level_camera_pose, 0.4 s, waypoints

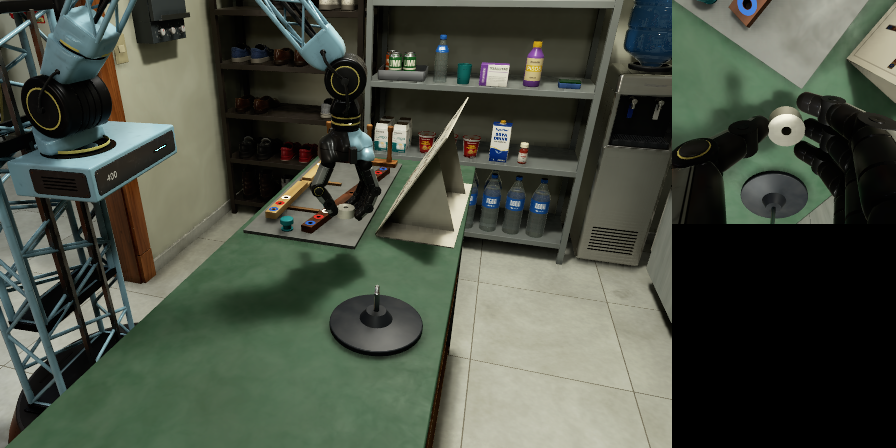R 17 451 990, -1 100 1, 97 1 24, 33, tips 0 -27 175, 30 21 177, 0 29 179, -30 23 177. Base. Camera 574, 0 45 89, 100 0 0
R504613497499600501597501524033t500500500i500500500m500500500r500500500 B500500500

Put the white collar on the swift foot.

R512609460499600501600501493018t500506498i500499500m500492498
